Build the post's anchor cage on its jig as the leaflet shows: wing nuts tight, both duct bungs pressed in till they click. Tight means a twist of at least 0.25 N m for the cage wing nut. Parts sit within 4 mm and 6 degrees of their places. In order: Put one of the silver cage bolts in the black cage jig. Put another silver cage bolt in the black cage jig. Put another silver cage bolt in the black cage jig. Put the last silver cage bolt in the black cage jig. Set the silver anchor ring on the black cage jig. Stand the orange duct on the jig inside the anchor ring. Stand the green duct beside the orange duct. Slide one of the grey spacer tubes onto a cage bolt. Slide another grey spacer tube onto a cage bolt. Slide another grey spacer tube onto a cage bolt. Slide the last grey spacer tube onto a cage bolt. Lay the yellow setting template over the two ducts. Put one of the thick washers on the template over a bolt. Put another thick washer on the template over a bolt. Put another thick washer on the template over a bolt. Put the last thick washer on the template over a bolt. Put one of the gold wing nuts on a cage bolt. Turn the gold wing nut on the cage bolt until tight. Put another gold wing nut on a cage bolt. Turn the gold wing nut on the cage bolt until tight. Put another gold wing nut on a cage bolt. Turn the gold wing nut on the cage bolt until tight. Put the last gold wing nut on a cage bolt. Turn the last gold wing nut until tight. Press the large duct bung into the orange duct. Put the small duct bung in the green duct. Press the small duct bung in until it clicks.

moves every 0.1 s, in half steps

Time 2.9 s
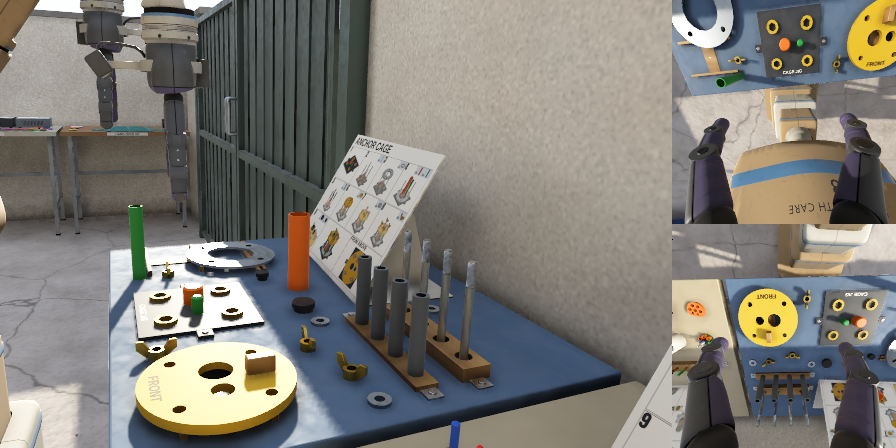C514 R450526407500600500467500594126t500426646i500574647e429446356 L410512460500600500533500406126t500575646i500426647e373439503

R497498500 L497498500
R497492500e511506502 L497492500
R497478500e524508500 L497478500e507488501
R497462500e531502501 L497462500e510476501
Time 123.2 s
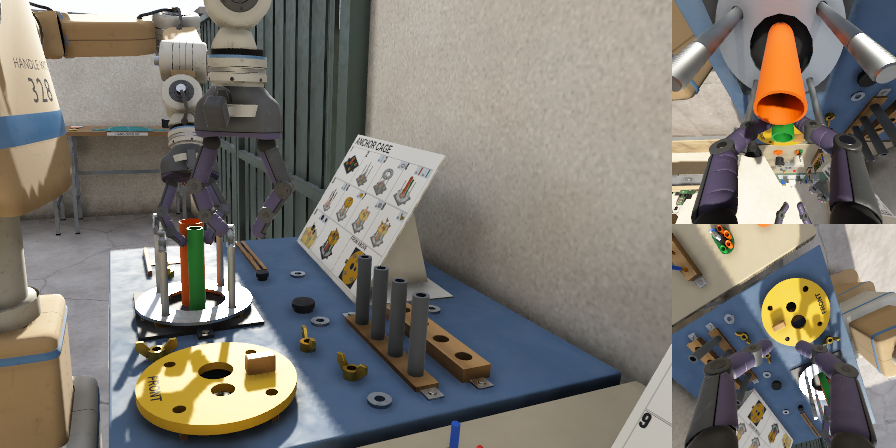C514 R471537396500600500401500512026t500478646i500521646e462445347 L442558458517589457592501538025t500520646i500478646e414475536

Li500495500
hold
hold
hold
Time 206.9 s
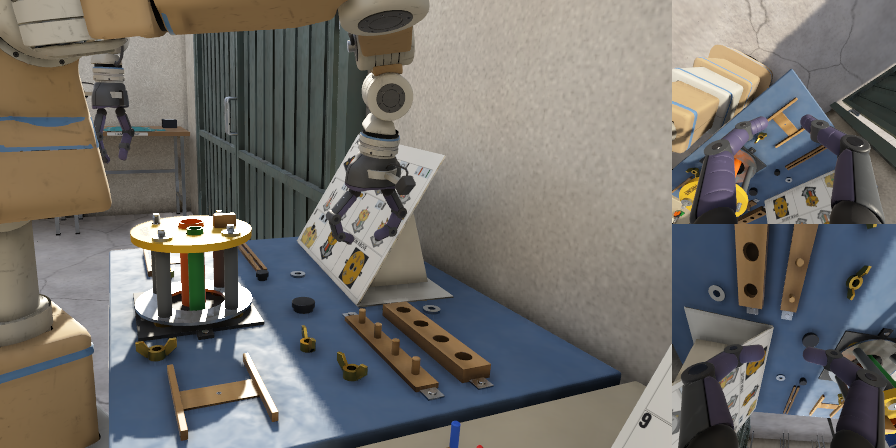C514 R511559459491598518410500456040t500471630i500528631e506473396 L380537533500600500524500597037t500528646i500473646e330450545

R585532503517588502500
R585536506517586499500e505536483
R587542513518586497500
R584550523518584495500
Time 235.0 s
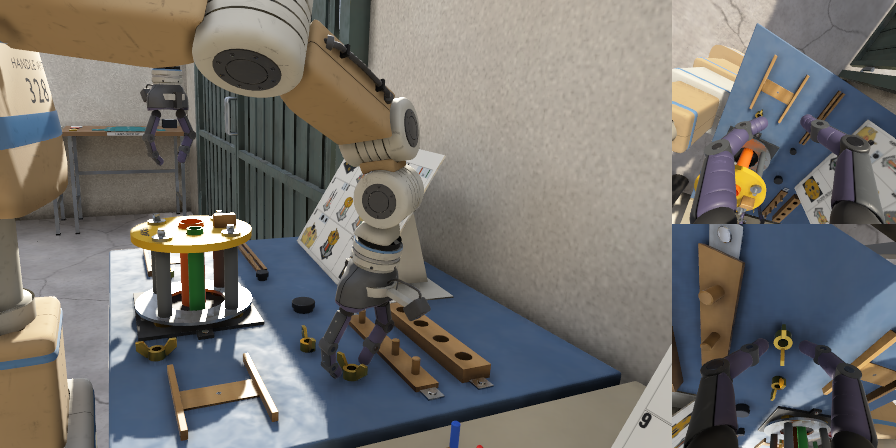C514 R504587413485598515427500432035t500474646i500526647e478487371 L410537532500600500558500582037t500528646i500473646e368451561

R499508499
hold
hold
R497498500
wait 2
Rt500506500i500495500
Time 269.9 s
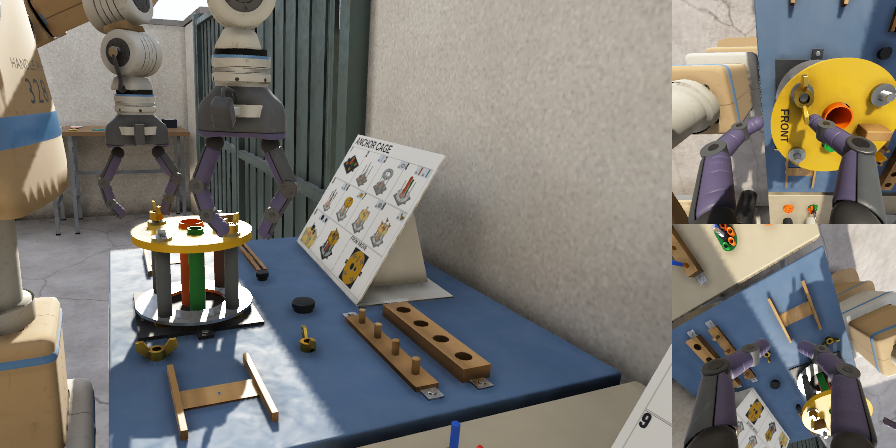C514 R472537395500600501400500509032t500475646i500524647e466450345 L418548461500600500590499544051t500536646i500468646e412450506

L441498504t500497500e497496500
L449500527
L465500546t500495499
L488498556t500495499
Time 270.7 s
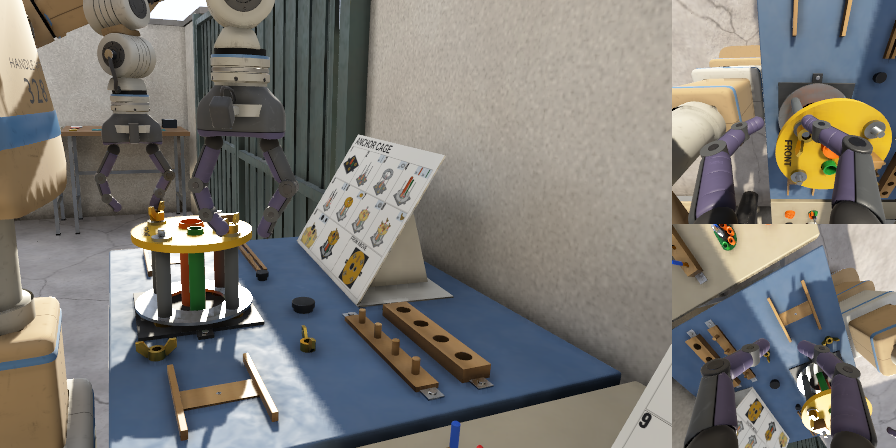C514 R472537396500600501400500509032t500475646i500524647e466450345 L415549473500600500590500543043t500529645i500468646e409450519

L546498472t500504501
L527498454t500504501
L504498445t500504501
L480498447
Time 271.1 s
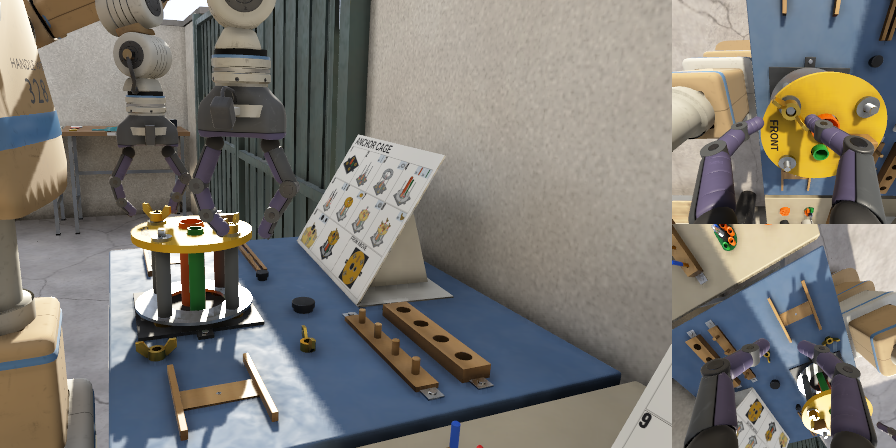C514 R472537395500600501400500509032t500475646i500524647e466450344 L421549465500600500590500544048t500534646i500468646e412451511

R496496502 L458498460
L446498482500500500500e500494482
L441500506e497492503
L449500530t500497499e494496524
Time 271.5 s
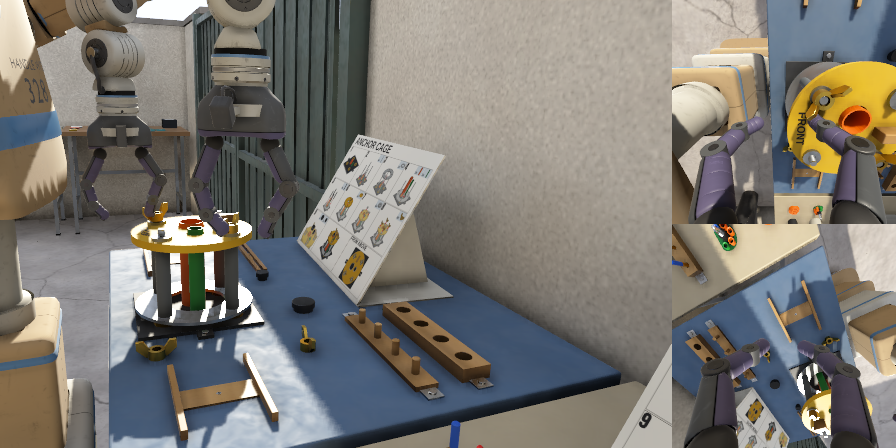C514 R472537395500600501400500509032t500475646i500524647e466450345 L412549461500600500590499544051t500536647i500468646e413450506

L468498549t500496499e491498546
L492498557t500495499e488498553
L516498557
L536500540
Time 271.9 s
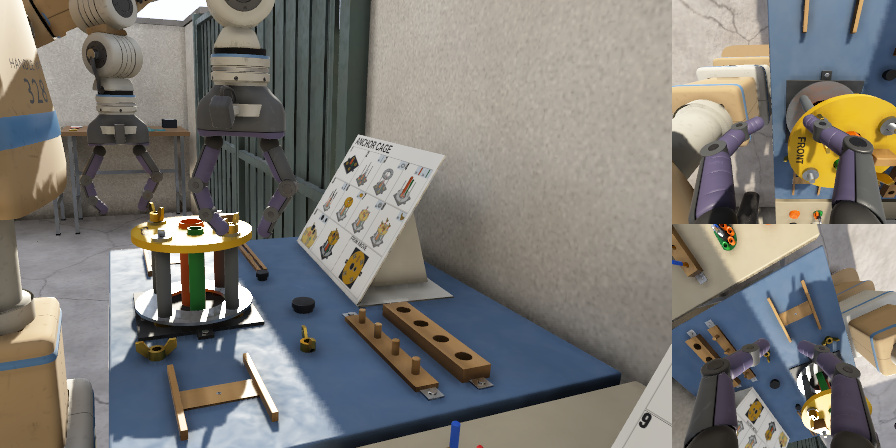C514 R472536396500600501400500509032t500475646i500524647e466450345 L410549471500600500590500543044t500530645i500468646e410450517

L551500518
L550498491t500503501
L538498467t500504501
L519498463t500504501
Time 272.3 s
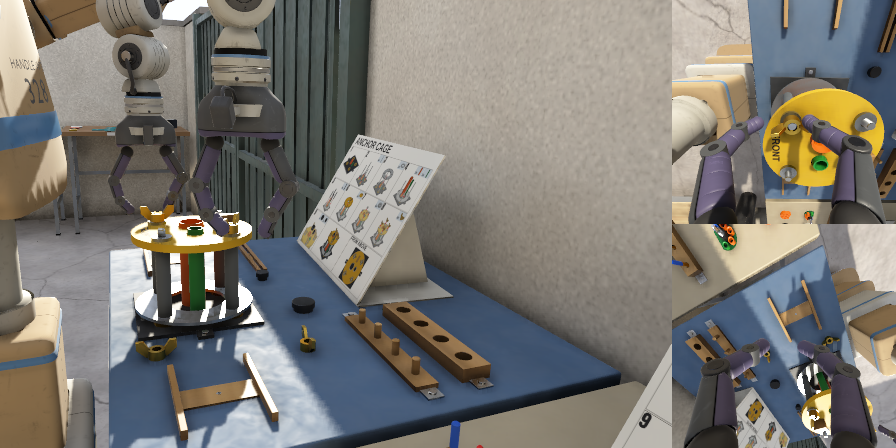C514 R472537396500600501400500509032t500475646i500524647e466450345 L420549470499600500590500544044t500530646i500468646e411451516

L506498478t500504500
Lt500503500
Lt500502500
hold
Li500502500
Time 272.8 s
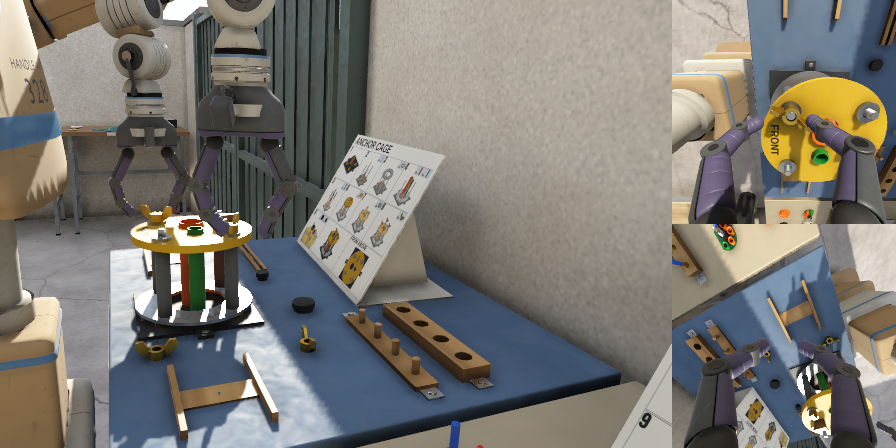C514 R472537396500600501400500509032t500475646i500524647e466450345 L421549468500600501590500544049t500534646i500468646e412452513

L500496500i500505500
L502496504499500499500
L502498507i500505500
L501498508500498500500t500499500i500501500
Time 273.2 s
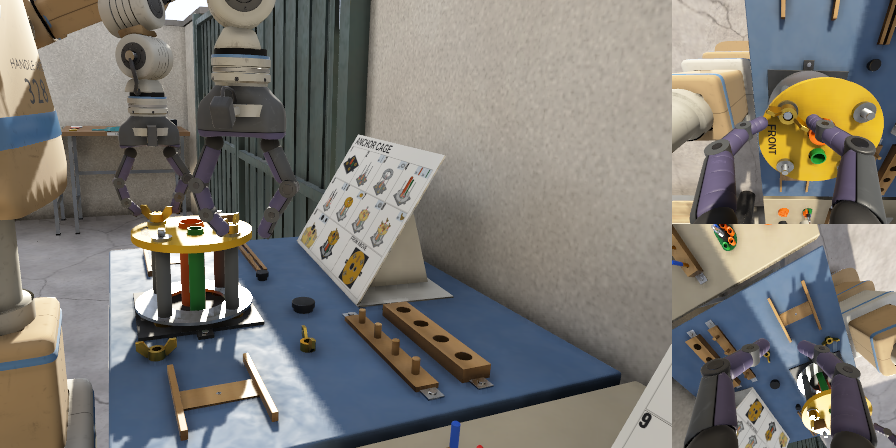C514 R472537395500600501400500509032t500475646i500524647e466450344 L422549469500600500590500544044t500534646i500474646e412452514

L499498510500502500500t500495499i500505499
L501498508500510500500t500490498i500511497
L499498504500532500500t500495500i500502500
L497498503500556500500t500497501
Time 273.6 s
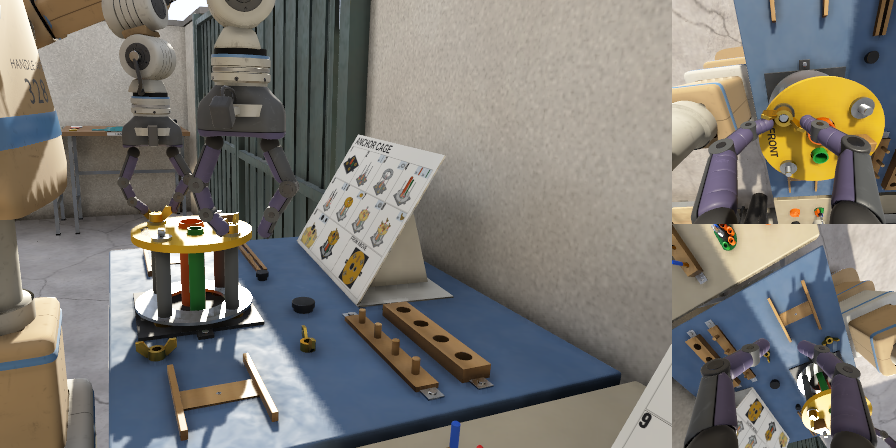C514 R472537396500600501400500509032t500475646i500524647e466450345 L422549470500600500596500529031t500527645i500479645e411451515

L496498502500578500500t500501501i500498501
L496498502500590500500t500496499i500506499e495486493
L496498502500582500500t500493498i500510497
L497498500499564499500t500494499i500508498
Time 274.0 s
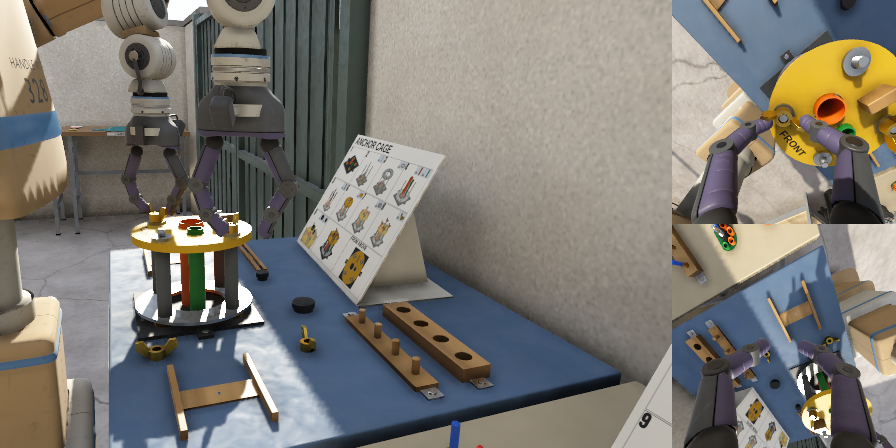C514 R472537395500600501400500509032t500475646i500524647e466450345 L422549470500600500596500471029t500526645i500479646e411449514

L497498500499552499500t500494499i500508498
L497498500500546500500t500493498i500510497
L497498500500544500500i500509497
L497498500500542500500i500508498
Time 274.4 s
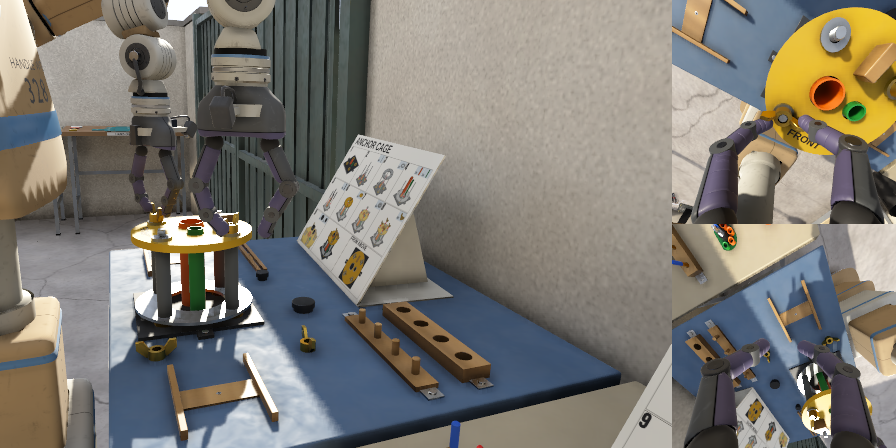C514 R472537396500600501400500509032t500475646i500524647e466450345 L422549470500600500581500441028t500525645i500479646e410448514

L497498503501540499500t500495499i500507498
L497498503501538499500t500496499i500506498
L497498503500526500500
Lt500496499i500505499
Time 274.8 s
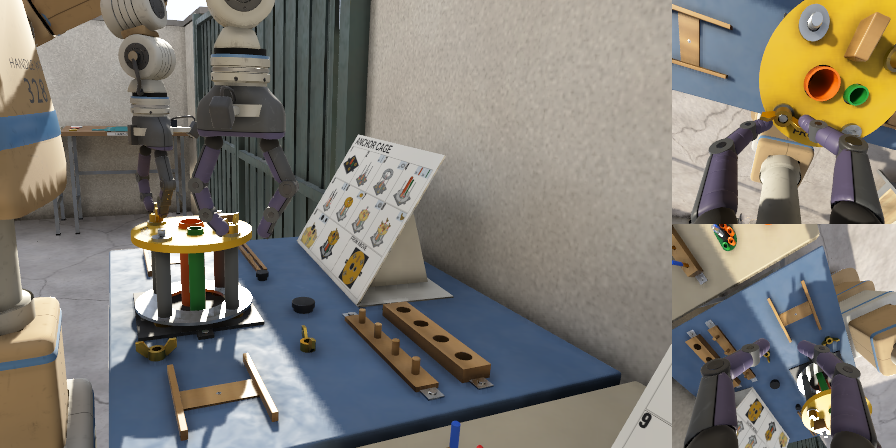C514 R472537395500600501400500509032t500475646i500524647e466450345 L422549470500600500567500425029t500525646i500479646e410448513

L499498501499506499500i500506498
Lt500495499i500507498
L499498501500502500500
Lt500494499i500508498
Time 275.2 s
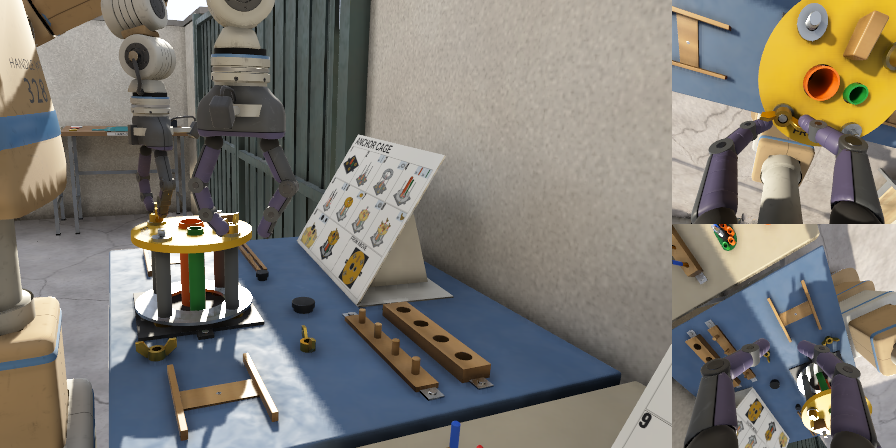C514 R472537396500600501400500509032t500475646i500524647e466450345 L422549470500600500566500425029t500525646i500479646e410448514

Lt500495499
L497498503500516500500i500507498
L497498503500534500500t500497499i500505499e497492495
L499498501500532497500i500504499
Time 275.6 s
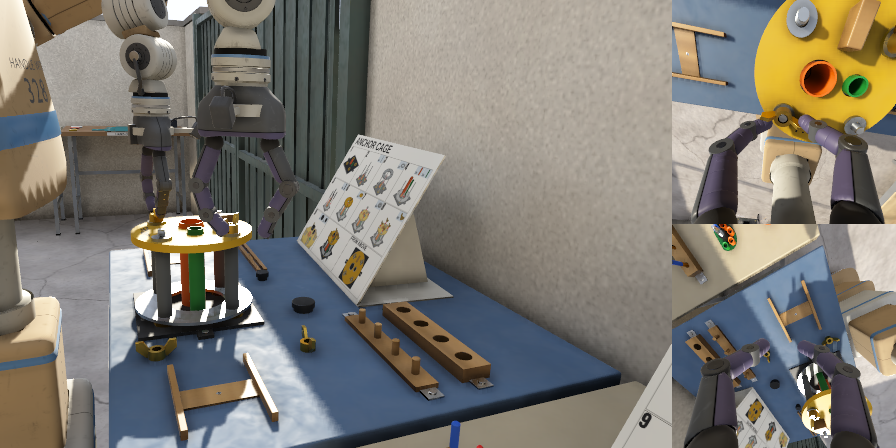C514 R472537396500600501400500509032t500475646i500524647e466450345 L422549470499600500555500417030t500526646i500479646e410447513

Lt500498499i500503499
L499498501500506500500t500497499i500504499
Lt500496499i500506499
Lt500493498i500510497
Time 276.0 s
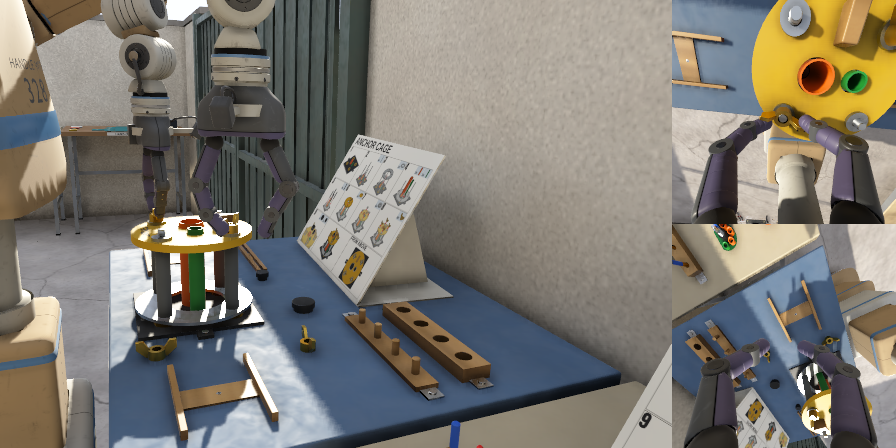C514 R472537396500600501400500509032t500475646i500524647e466450345 L422549470499600500552500415030t500526646i500479646e410447513

Lt500492498i500511497
L499498501499514499500t500493498i500510497
L499498501499530499500t500494499i500508498
L499498501501530499500t500495499i500507498
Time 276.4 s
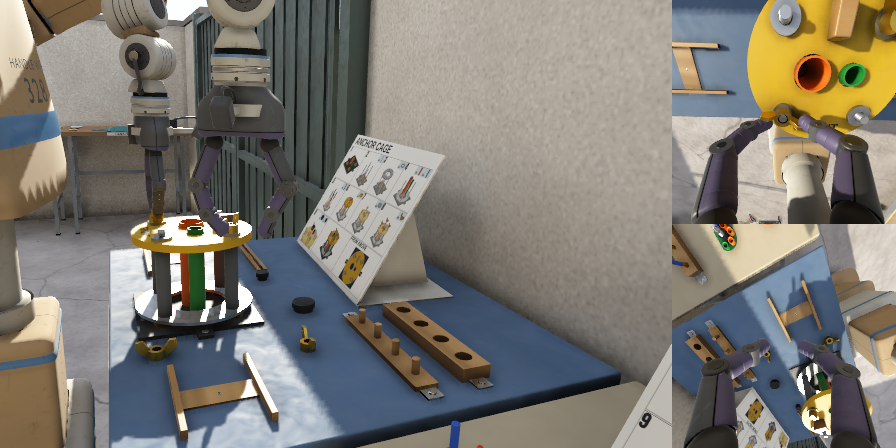C514 R472537396500600501400500509032t500475646i500524647e466450345 L422549470500600500542500409030t500526646i500479646e409446513

L499498501501516499500t500496499i500506498
Lt500496499i500505499
Lt500497499i500504499
hold
L499498501500514500500
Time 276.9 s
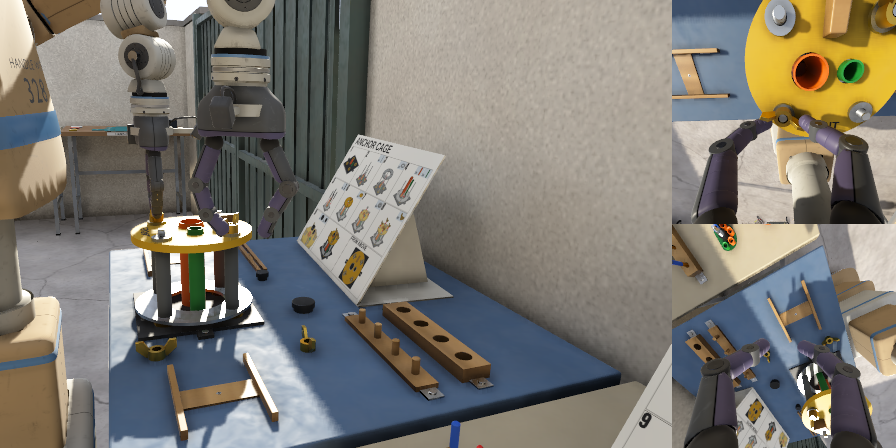C514 R472537396500600501400500509032t500475646i500524647e466450345 L422549470500600500540500408030t500526646i500479646e409446513

L499498501500530500500t500496499i500506498
L499498501499528499500t500494499i500508498
Lt500493498i500509497
hold
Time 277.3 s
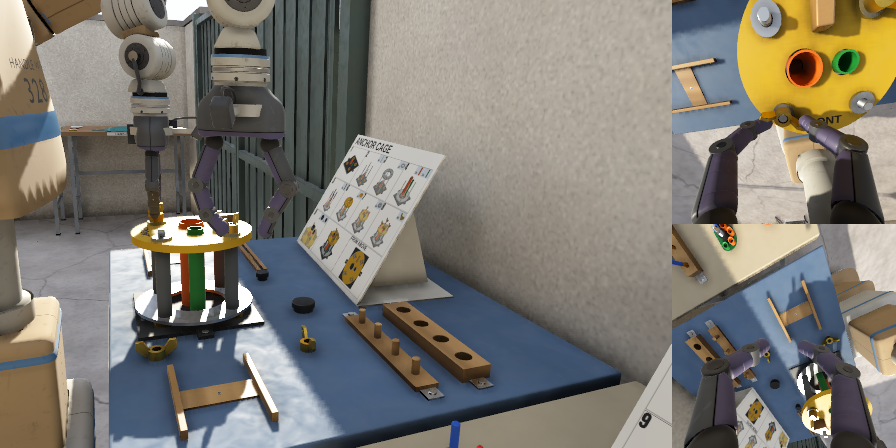C514 R472537396500600501400500509032t500475646i500524647e466450345 L422549470500600499527500404030t500526646i500479646e409446513

Li500508498
L499498501500506500500t500494499
L499498501501516499500
L499498501501530499500
L499498501500528500500t500495498i500506498
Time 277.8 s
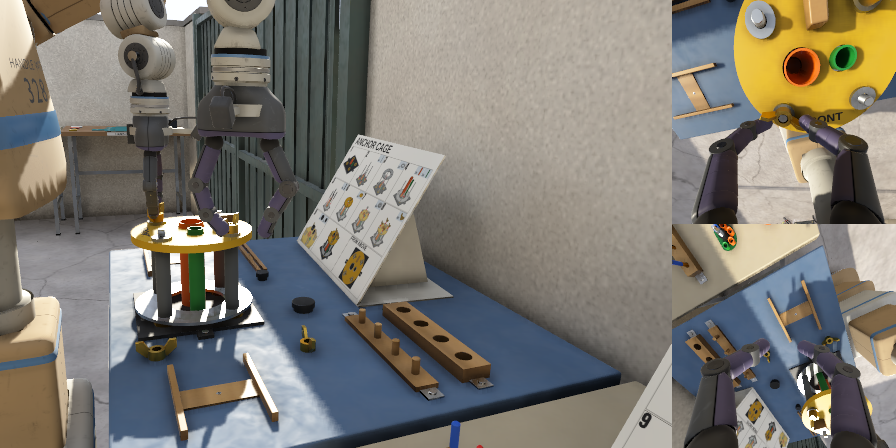C514 R472537396500600501400500509032t500475646i500524647e466450345 L422549470500600500519500402030t500526646i500479646e409446512

Lt500496499i500504499
Lt500497499i500503499
Lt500495499i500506499
Lt500492498i500509497
L500498500500486497500
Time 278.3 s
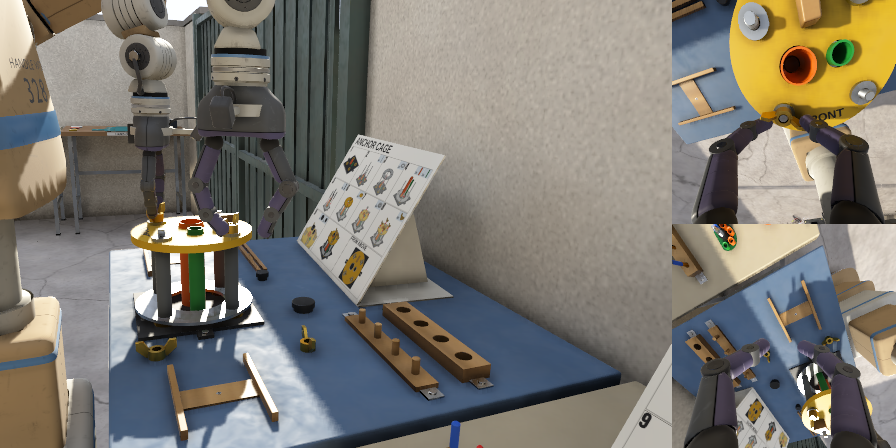C514 R472537396500600501400500509032t500475646i500524647e466450345 L422549470499600500515500401031t500527646i500479646e409446512

L500498500500460497500t500493498
L499498501499462499500i500507498
L497498500500482500500t500499500i500503499
Lt500501501i500501500
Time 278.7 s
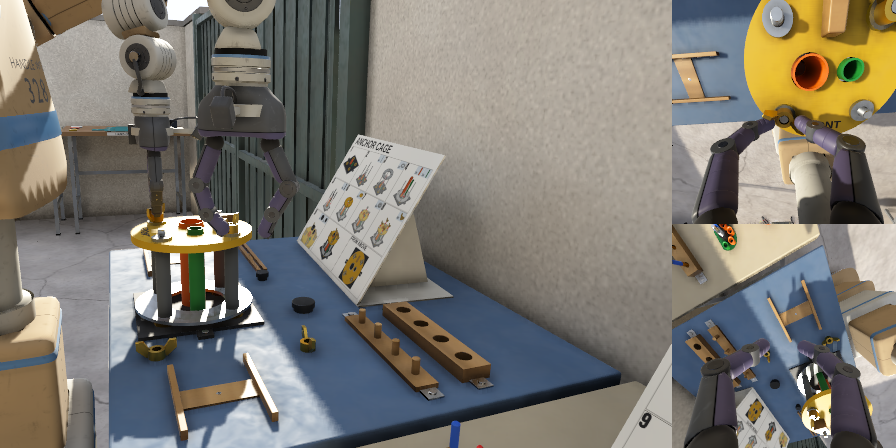C514 R472537396500600501400500509032t500475646i500524647e466450345 L422549470500600500537500407022t500521644i500482645e410447513

Lt500502501i500502500
Rt500498500i500502500 L499496499t500502501i500501501
R486510509500490500500 L497480500t500503501i500494502
R471526520503478500500t500499500 L497460503i500493501e480470504
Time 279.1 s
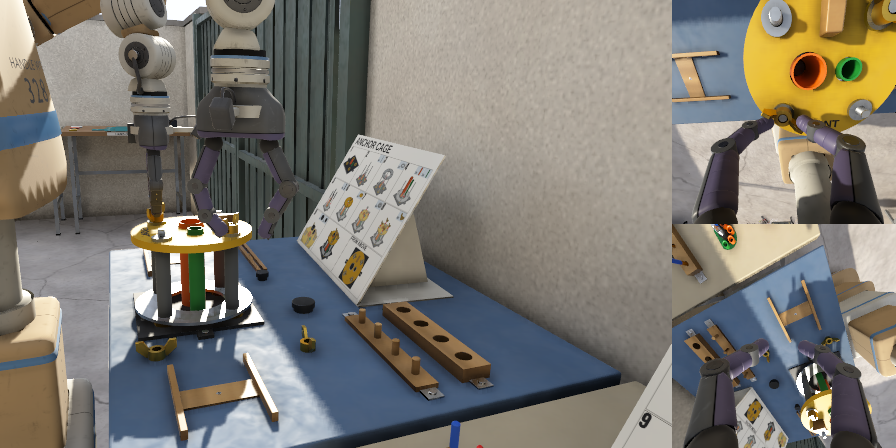C514 R471538396500600501400500507035t500474646i500525647e467450345 L422548470500600500537500407026t500523646i500480646e409446513

R455546533506456500500 L495452512500492500500
R439562542510434501500 L491454522500480500500i500498500
R434570548511420502500 L489464546500458500500
R434572548512412505500e532546552 L485476572500436500500i500501500
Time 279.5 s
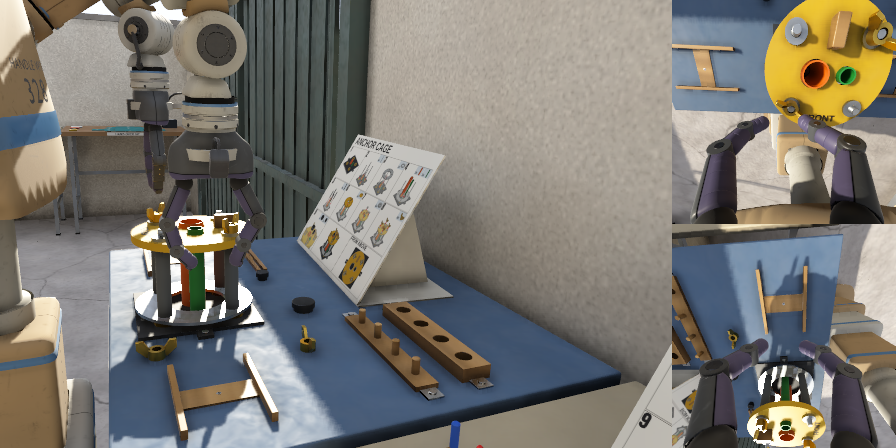C514 R460550404497600506407500463035t500473646i500526647e472457354 L421539475500600500551500414033t500525646i500475647e403439519

R432572550512408508500e528552562 L481484585500420500500
R434570551510408509500e525560568 L480490586500414500500
R434570548509412511500e520564574 L480492583500412500500
R438570546508422509500e512564580 L482496578500412500500
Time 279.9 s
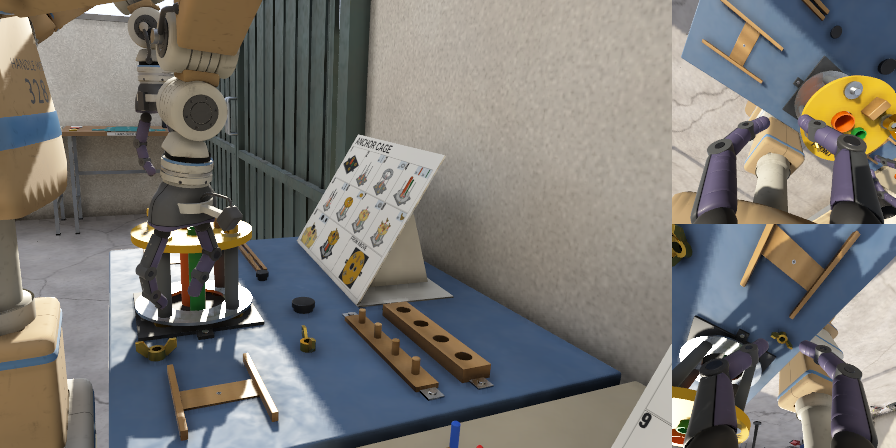C514 R446566415485599507450499414035t500473646i500526647e477469369 L418537493501600499591499459032t500525646i500476647e394439535

R447558539506440508500e503556572 L482496578501408501500
R463538526504464504500e497534551 L482496575501410501500
R477520514503482503500e499522526 L481498579501408501500
R490506505501492501500 L481498579500410500500
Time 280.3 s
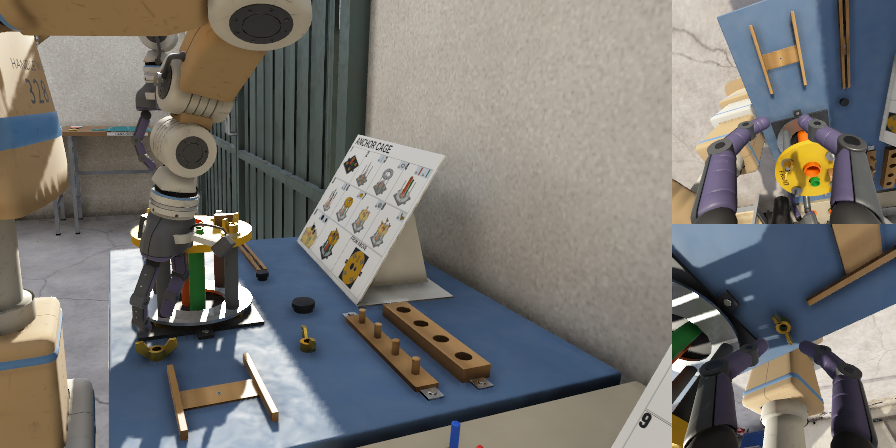C514 R437576421479598504479500402035t500473646i500526647e478477381 L414536510500600500596500526032t500525646i500476647e383442548

R497500500 L482498580500414500500
L481498588501418501500e442516542
R499498499 L483500573501438501500
L488498550503458500500
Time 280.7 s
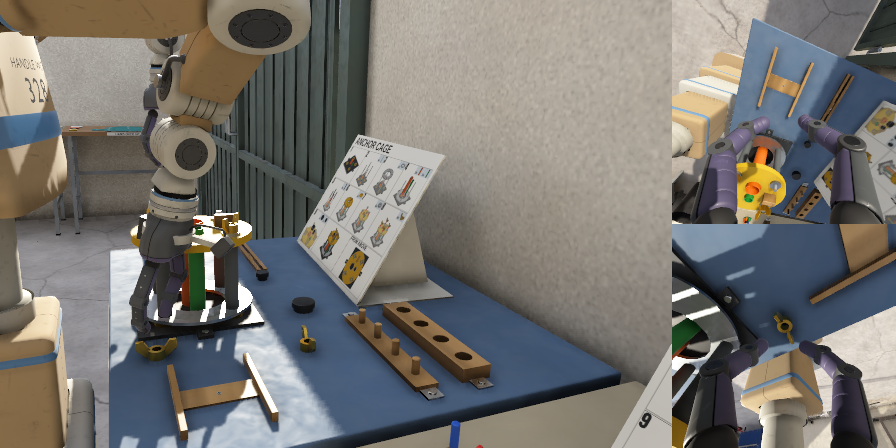C514 R437576421479598504481500402035t500473646i500526647e478478381 L410537528500600499567501575032t500525646i500476647e370446557

L493498529503476500500
L496496510
hold
hold
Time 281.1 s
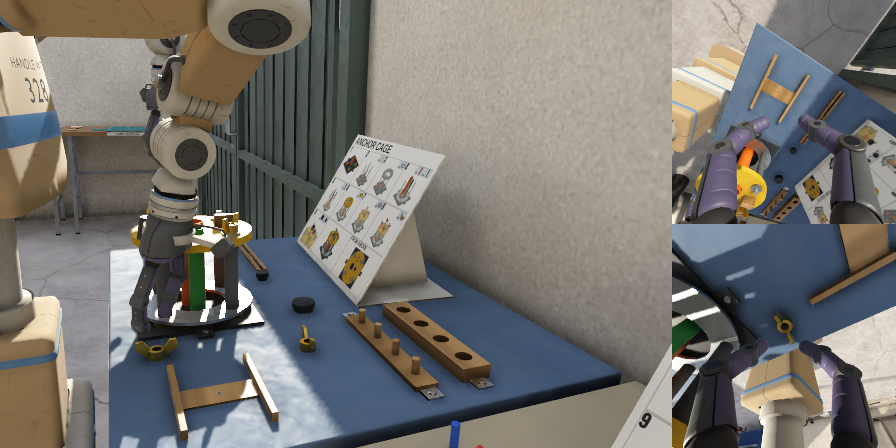C514 R437576421479598504480500402035t500473646i500526647e478478381 L410537532500600500558500581032t500525646i500476647e367447559

L500498497500500500500
hold
R500498497
R500498494
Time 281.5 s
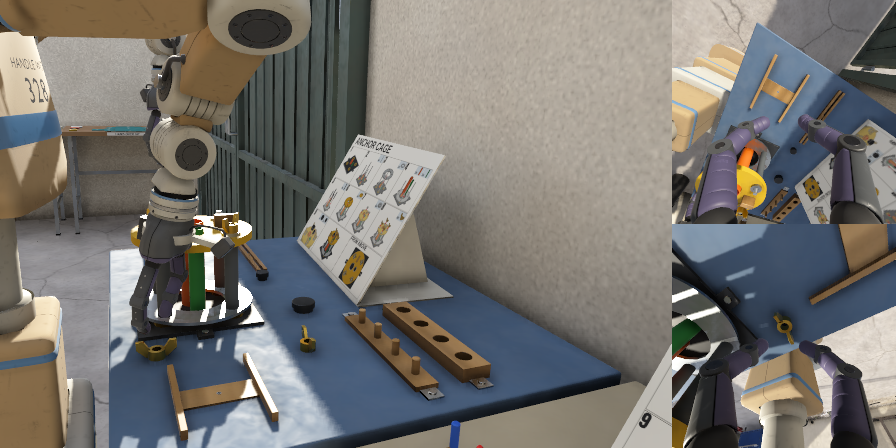C514 R437576421479598504480500402035t500473646i500526647e478478381 L410537532500600500558500582032t500525646i500476647e367447559

hold
hold
hold
R499516499500498500500
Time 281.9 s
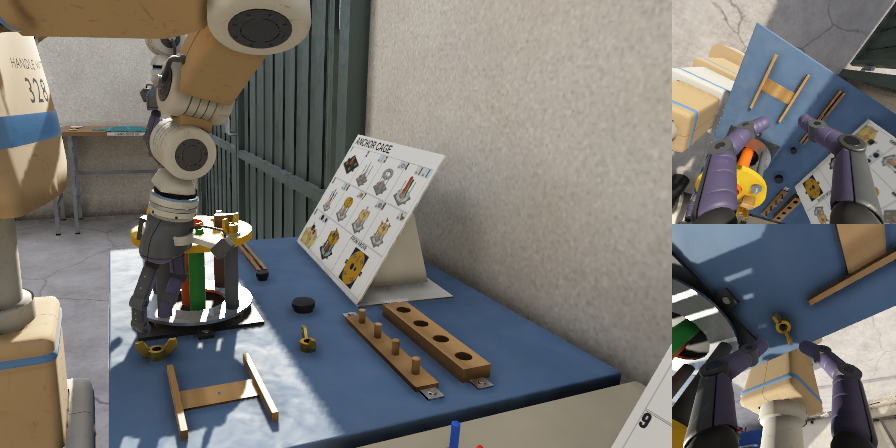C514 R437576421479598504480500402035t500473646i500526647e478478381 L410537532500600500558500581032t500525646i500476647e367447559

R500534497499496499500
R500540497
R499538499501498499500
R497532497
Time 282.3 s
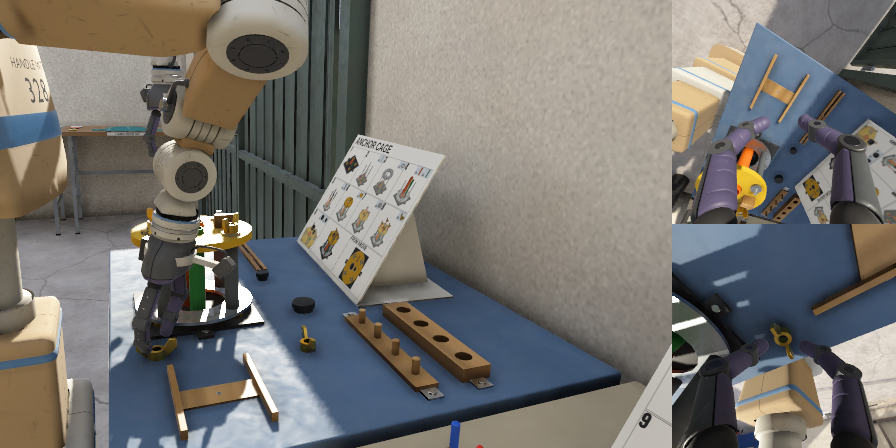C514 R438584421480598503482500402035t500473646i500526647e477485383 L410537532500600500558500581032t500525646i500476647e367447559

R497520497
R499508499
R499502499
hold
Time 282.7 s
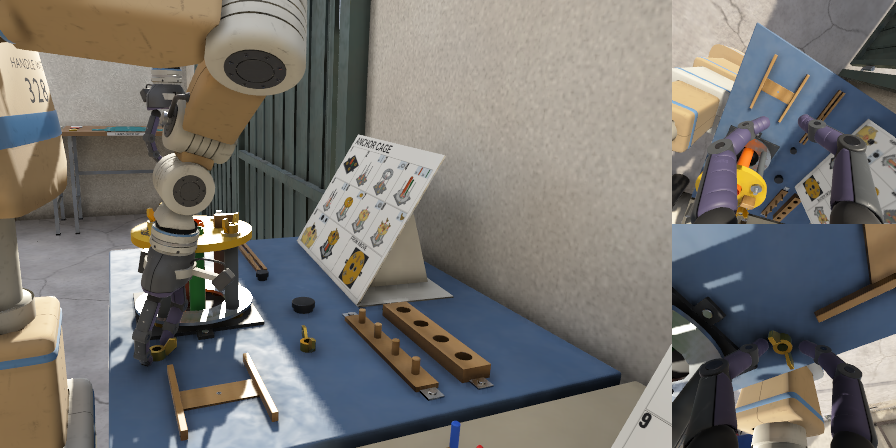C514 R437588421480598503483500402035t500473646i500526647e477487383 L410537532500600500558500581032t500525646i500476647e367447559

hold
hold
Rt500505500i500495500
hold
Rt500505500i500495500
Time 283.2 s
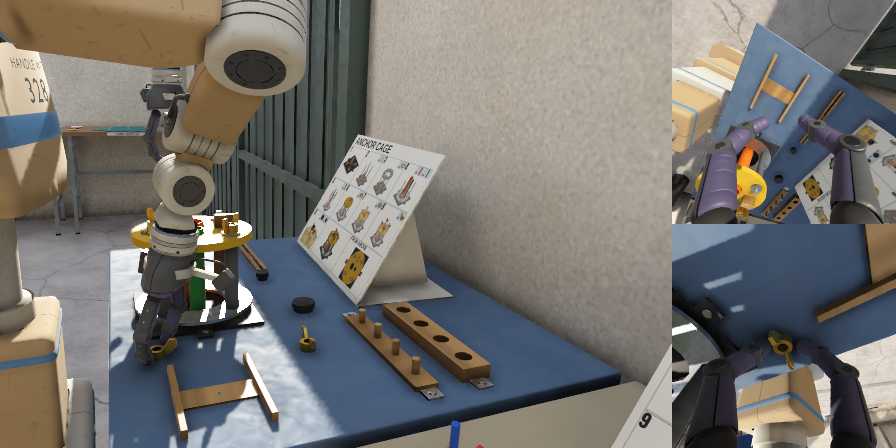C514 R437588421480598504483500402027t500478646i500522647e477487383 L410537532500600500558500581032t500525646i500476647e367447559

Rt500505500i500495500
Rt500505500i500495500
Rt500505500i500495500
Rt500505500i500495500
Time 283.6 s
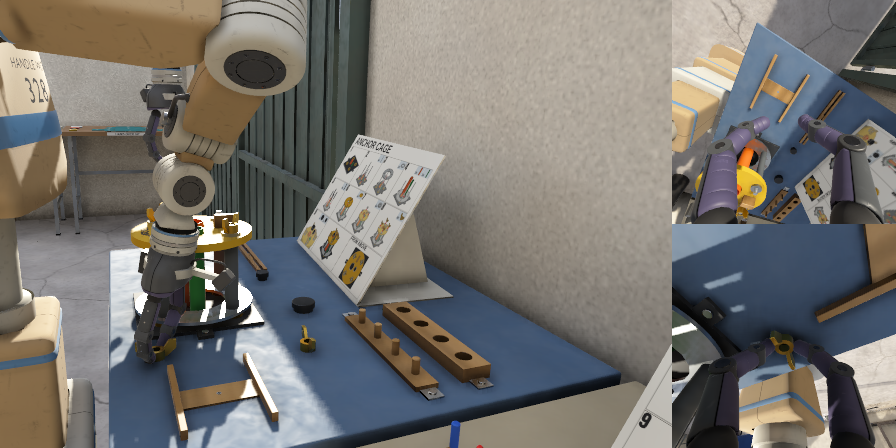C514 R437588421480598504483500402019t500482646i500518647e477487383 L410537532500600500558500581032t500525646i500476647e367447559

Rt500503499i500495498
Rt500509496i500486494
Rt500514493i500477489
R500488497t500516493i500476489
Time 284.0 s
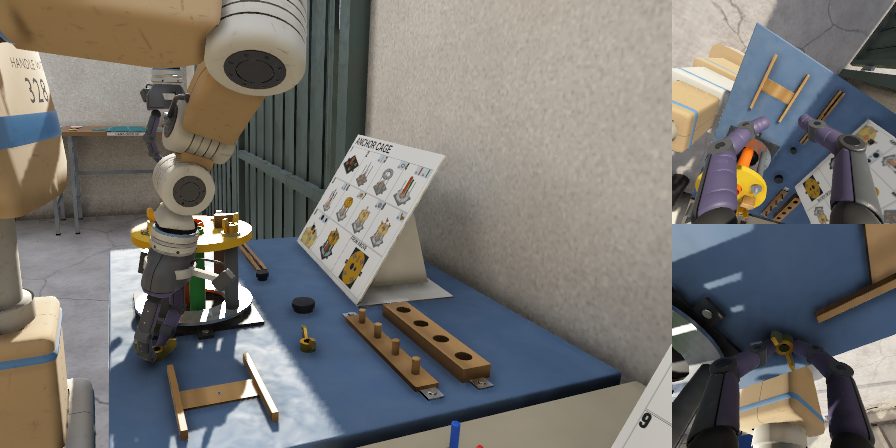C514 R437588421480598504483500402015t500484646i500516646e477487383 L410537532500600500558500581032t500525646i500476647e367447559

R499466499t500516493
R499440499500498500500
R499416499500496500500e501428493
R499396499500494500500
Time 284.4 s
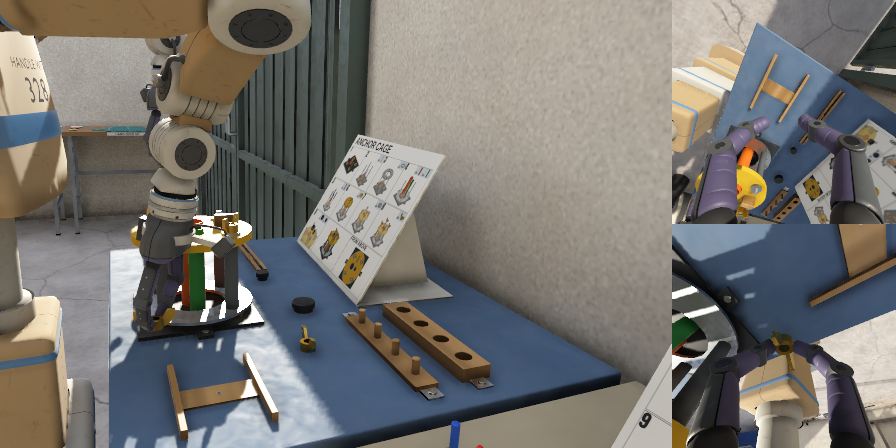C514 R437573421480598504484501401015t500484645i500516646e478478382 L410537532500600500558500581032t500525646i500476647e367447559

R499382499499494501500
R497378500499494501500
R497372503499492501500
R496372507499488501500e466408478
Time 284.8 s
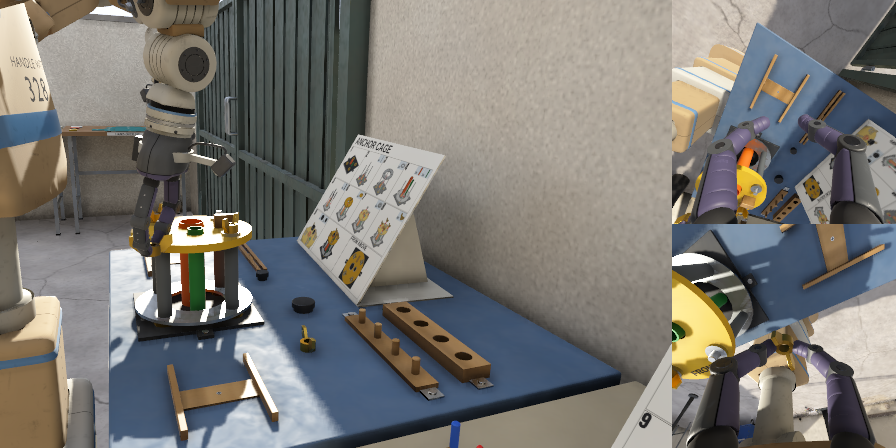C514 R437547422480598502490500401015t500484645i500516646e474457376 L410537532500600500558500581032t500525646i500476647e367447559

R495378512499484501500e462414482
R494386522499480501500e461426492
R492404530499474501500e465444512
R491432537499466501500e470458534
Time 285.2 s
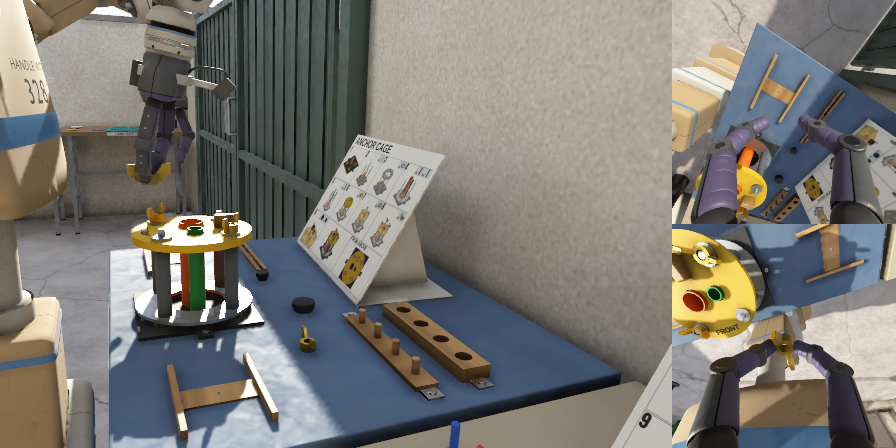C514 R436525427480598499507500400015t500484645i500516646e466441375 L410537532500600500558500581032t500525646i500476647e367447559

R490466545500458503500
R488504553501450501500
R485536562500442500500
R485560562500444500500
